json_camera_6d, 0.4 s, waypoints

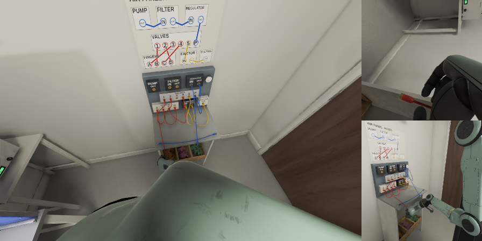R -98 283 912, 5 -16 99, -100 5 6, 11, tips 22 35 128, 23 78 130, 8 52 89, -13 48 79. Base. Head -65 52. Camera 1625, 0 -62 -79
{"arm": {"position": [-0.098, 0.283, 0.912], "rotation": [0.063, 0.985, 0.158, -0.997, 0.054, 0.057], "gripper": 0.011, "thumb": [0.022, 0.035, 0.128], "index": [0.023, 0.078, 0.130], "middle": [0.008, 0.052, 0.089], "ring": [-0.013, 0.048, 0.079]}, "base": [0.000, 0.000, 0.000], "head": [-1.142, 0.907]}

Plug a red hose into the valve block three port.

{"arm": {"position": [-0.104, 0.290, 0.938], "rotation": [0.068, 0.980, 0.188, -0.997, 0.058, 0.058], "gripper": 0.011, "thumb": [0.022, 0.035, 0.128], "index": [0.023, 0.078, 0.130], "middle": [0.008, 0.052, 0.089], "ring": [-0.013, 0.048, 0.079]}, "base": [0.000, 0.000, 0.000], "head": [-1.141, 0.907]}
